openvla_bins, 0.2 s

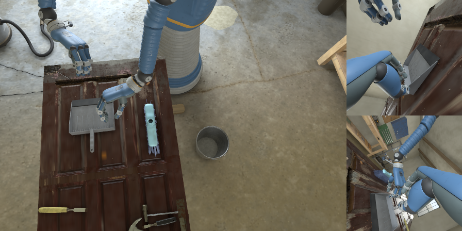R -485 -240 1248, 6 91 42, 83 19 -52, 35, tips 26 44 198, 37 105 200, 7 105 200, -22 106 194. L -347 -4 1317, -23 83 51, 94 6 33, 31, tips 26 -46 198, 36 -103 199, 7 -104 199, -22 -104 194. Camera 2160, 6 -33 -94

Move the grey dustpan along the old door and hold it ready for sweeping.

128 129 128 128 128 128 59 128 128 128 128 128 128 128 128 128 128 128 128 126 135 145 128 128 128 52 128 128 128 128 128 128 128 128 128 128 128 128
